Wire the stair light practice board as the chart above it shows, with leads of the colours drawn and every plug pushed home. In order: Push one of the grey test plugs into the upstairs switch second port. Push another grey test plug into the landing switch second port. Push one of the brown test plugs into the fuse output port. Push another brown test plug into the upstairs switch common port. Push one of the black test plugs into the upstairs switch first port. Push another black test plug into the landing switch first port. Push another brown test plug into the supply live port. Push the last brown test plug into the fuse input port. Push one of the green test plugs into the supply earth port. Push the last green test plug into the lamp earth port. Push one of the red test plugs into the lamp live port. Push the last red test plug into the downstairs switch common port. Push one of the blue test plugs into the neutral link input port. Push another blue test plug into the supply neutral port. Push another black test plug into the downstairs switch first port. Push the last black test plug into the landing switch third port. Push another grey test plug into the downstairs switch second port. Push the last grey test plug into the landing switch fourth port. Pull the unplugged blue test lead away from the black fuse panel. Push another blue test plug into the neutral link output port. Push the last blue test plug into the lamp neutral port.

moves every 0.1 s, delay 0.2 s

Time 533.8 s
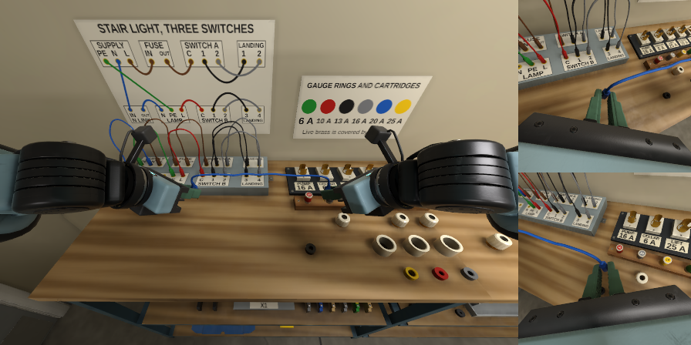C542 R537574316467575557587501549013e627535263 L462574317535574558586499449013e366537265 E500542

B500532500
B500531500
B501531500
B501530499
B501529499
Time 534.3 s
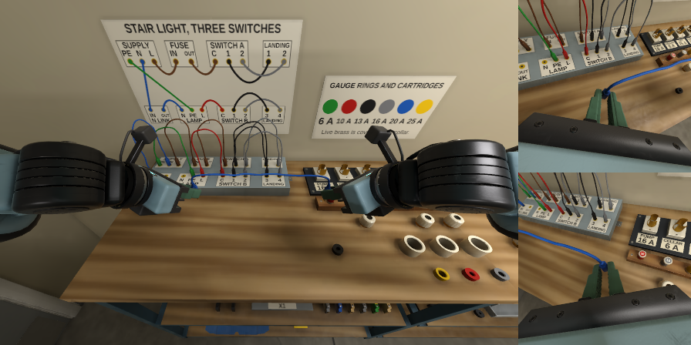C542 R537574316467575557587501549013e628535263 L462574317535574558586499449013e366537265 E500542

B501527500
B501526500
B500525500
B500525500
B501524500
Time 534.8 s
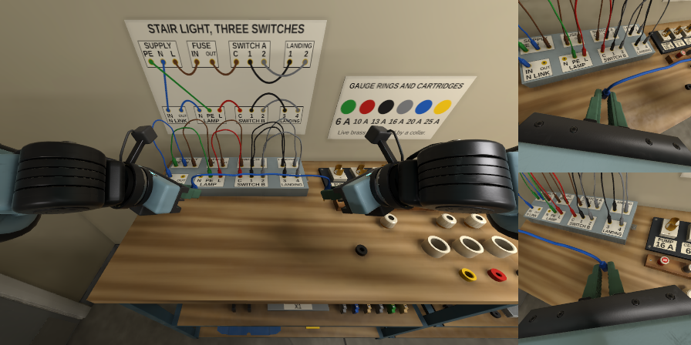C542 R537574316467575557587501549013e628535263 L462574317535574558586499449013e366537265 E500542

B501522500
B500521500
R501500500500500501500 B500520500
B501519499
B501518499
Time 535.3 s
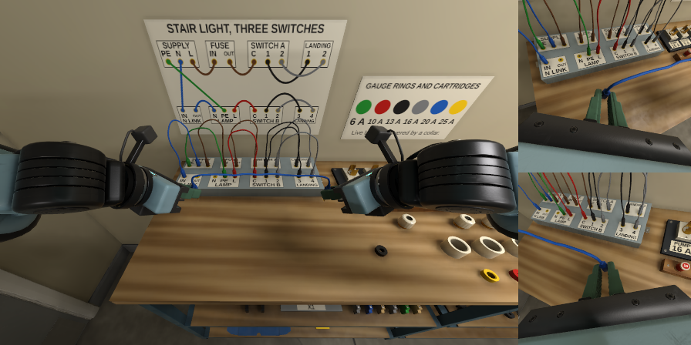C542 R537574316467575557587501549013e628535262 L462574317535574558586499449013e367537265 E500542

B500516500
B500515500
B500514500
B500512500
B500511500
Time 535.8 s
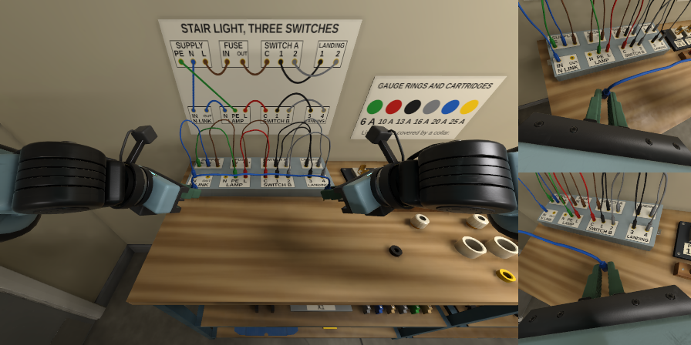C542 R537574316466575557587501549013e629535263 L462574317535574558586499449013e367537265 E500542

B501510500
B501509500
B500507500
B500506500
B500505500
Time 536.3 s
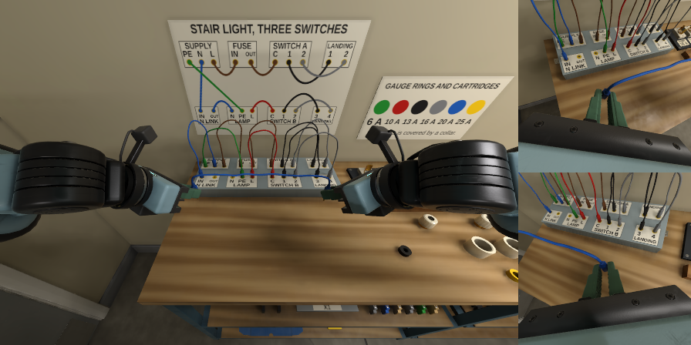C542 R537574316466575557587501549013e629535262 L462574317535574558586499449013e368537265 E500542

B500503500
B500502500
hold
hold
R499500500 L500500501
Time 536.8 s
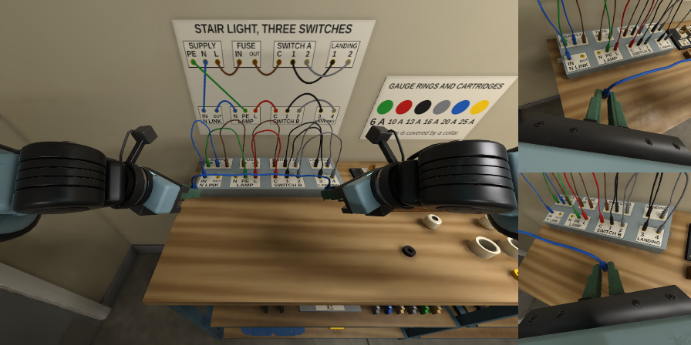C542 R537574316466575557587501549013e629535262 L462574317535574558586499449013e368537265 E500542

R496501502500501500500 L500502505500499500500
R493501505500502500500 L499504511500498500500
R487502509500503500500 L498507521500497500500
R483503512500505500500 L497510529500496500500
R479505515500506500500 L497514538500494500500
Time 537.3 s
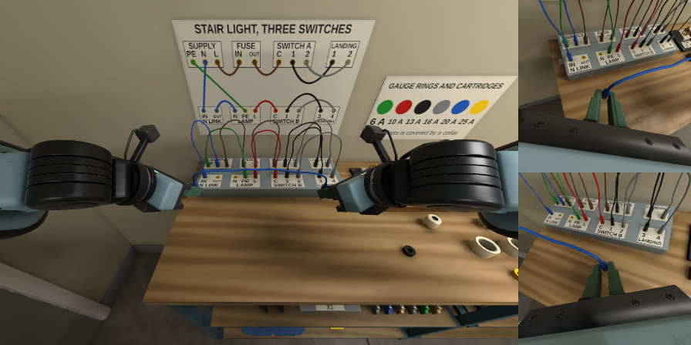C542 R534574318468575558588502547013e626535267 L461576322533574559587499452013e369538267 E500542

R476505516500506500500 L497516544501493500500e513506516
R472505518500507500500 L497517545501493500500e515505517
R469505520501508500500 L497516545500493500500
R468506521501508500500e460498528 L498517541500494500500
R469506521500508500500 L501518537501496500500
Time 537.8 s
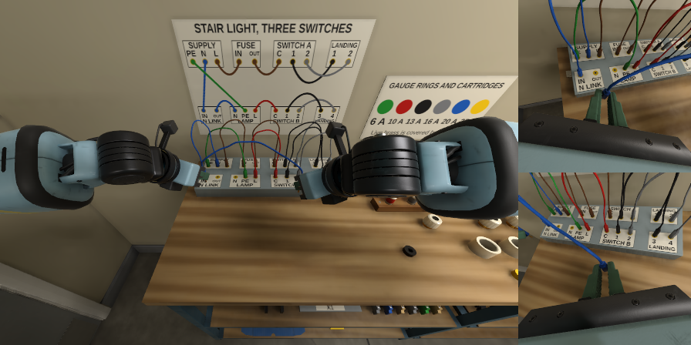C542 R520577327476575562594501535013e610535282 L460584344526574562593499462013e376542275 E500542

R471505519500508500500 L504517531501497500500
R474505517500507500500 L505517525
R478503515501506500500 L505514518
R481503512501505500500 L504512512
R486502508500503500500 L503507507
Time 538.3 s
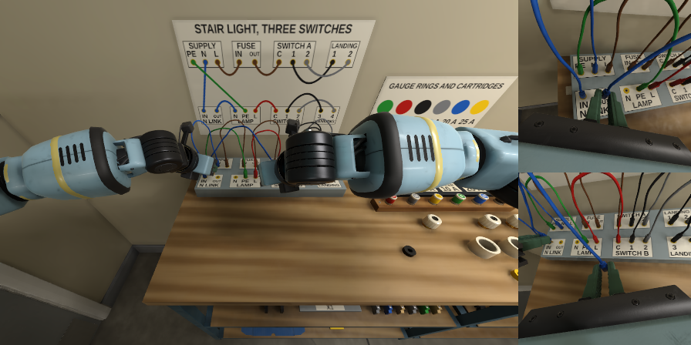C542 R506580338485575564598501522013e591536293 L462594360523574563594499467013e385547282 E500542

R491501506500502500500 L502504504
R495501503
hold
R500500500
hold
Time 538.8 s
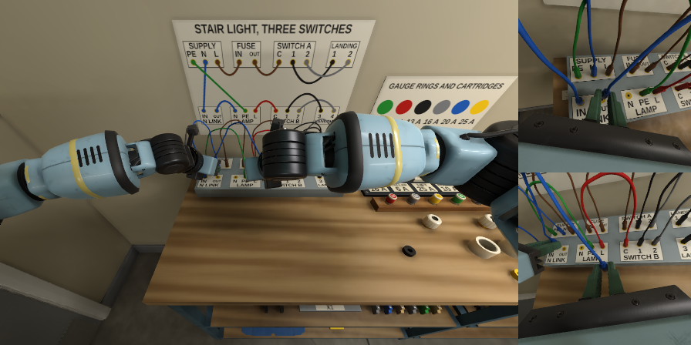C542 R501581341487575565598501518013e584537295 L462596362523574564594499467013e386548283 E500542

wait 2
L500502499501500500500
L500504499502500499500
L499505499
L499505500501500500500
L500505500
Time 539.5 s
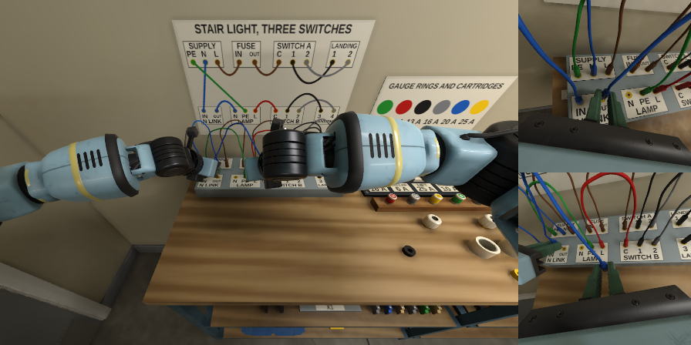C542 R501581341487575565598501518013e585537295 L462597362524572565594499467013e385549283 E500542

L501506500
L500506500
L500505500
L500503500
hold
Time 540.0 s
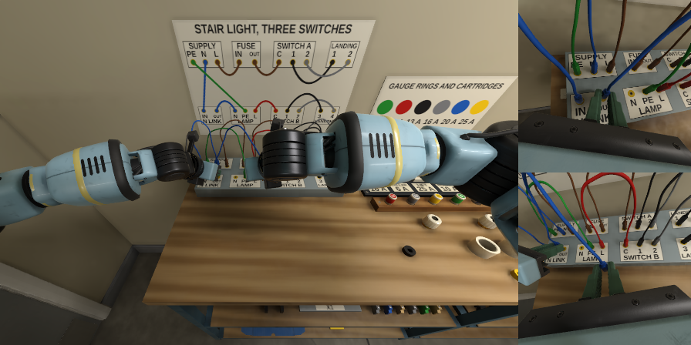C542 R501581341487575565598501518013e585537295 L462600362524572565594499466013e386551283 E500542

hold
L500507500
L500512500
L500514500e502503501
L500515501
L500517501
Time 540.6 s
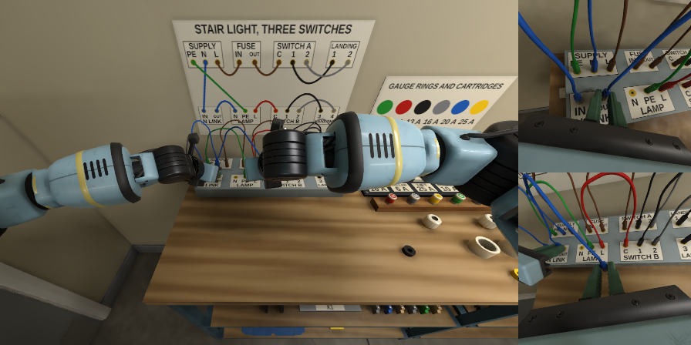C542 R501581341487575565598501518013e585537295 L462602362524571566594500466013e386552283 E500542

L500515501
L500515500
hold
L500511500
L500507500
